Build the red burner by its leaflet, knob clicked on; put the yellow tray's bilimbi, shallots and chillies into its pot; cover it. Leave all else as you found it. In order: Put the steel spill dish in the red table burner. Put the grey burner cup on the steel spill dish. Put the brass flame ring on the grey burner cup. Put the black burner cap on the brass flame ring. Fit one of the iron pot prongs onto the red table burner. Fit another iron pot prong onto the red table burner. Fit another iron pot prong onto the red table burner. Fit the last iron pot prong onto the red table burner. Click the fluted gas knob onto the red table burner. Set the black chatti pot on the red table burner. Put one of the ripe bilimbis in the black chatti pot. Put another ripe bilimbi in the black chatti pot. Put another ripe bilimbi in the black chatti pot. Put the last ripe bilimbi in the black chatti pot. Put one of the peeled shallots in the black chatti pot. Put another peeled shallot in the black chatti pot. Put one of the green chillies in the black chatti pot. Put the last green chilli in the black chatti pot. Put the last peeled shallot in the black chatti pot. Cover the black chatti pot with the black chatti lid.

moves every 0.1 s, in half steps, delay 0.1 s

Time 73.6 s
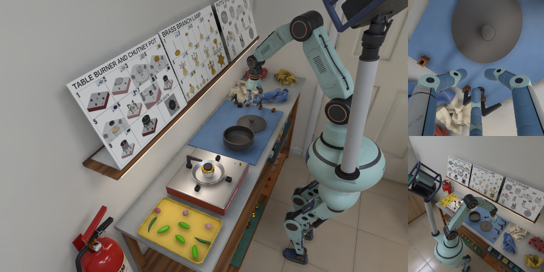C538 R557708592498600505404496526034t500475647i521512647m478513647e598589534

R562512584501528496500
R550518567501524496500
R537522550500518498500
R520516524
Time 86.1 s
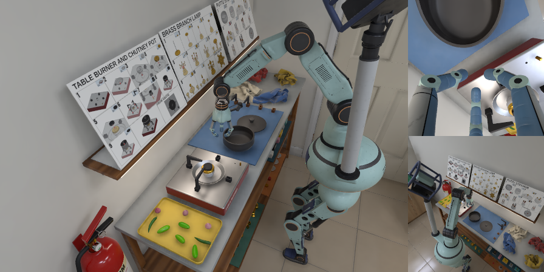C538 R508700509497600502490501401032t500476647i521512647m479512647e581588502

R541508600500550500500
R539508600500550500500
R541508598500550500500
R543508601502550500500
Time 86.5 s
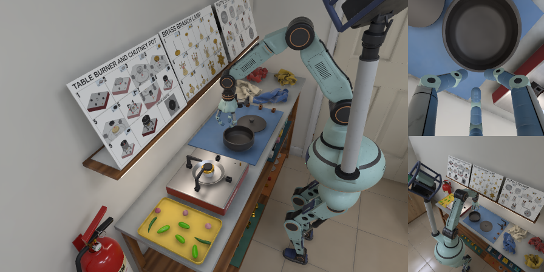C538 R517702531497600502453501412032t500476647i521512647m479512647e585587510

R541508600502550500500
R539510598500550502500
R541510598500550502500t500499500i501501500m499500500
R541508598502550500500
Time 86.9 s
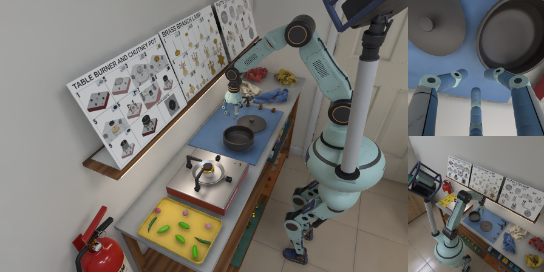C538 R525704553497600503423500436032t500476647i521512647m479512647e587588519

R541508600502550500500
R541510600502550502500
R539508598502550502500
R541508598502550500500
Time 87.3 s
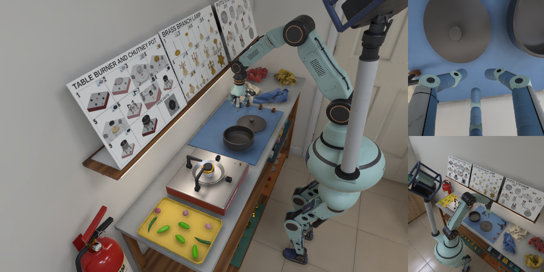C538 R534706575497600504405499469034t500475647i521513647m478512647e589591529

R541508598502550500500t500499500i501500500m499501500
R541510600502550502500
R541510600500550502500
R541510598500550502500
